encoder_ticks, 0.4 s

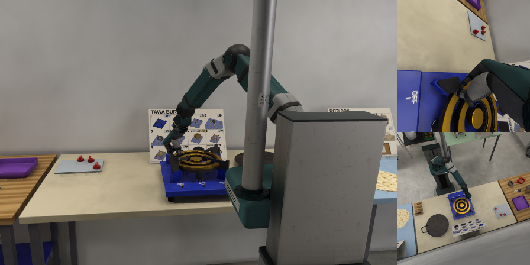R joints -31 45 89 22 -20, 580 317 958, -6 -28 -96, 66 71 -25, 0, tips 16 35 123, 16 54 126, 6 46 63. Torso joints 708. Base. Camera -855 432 1464, 96 -14 -26, -14 -99 3
1694,2558,3059,2303,1822,0,16,35,123,16,54,126,6,46,63,708,0,0,2048

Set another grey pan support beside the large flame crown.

1692,2549,3085,2287,1823,0,16,45,120,18,42,121,6,46,62,708,0,0,2048
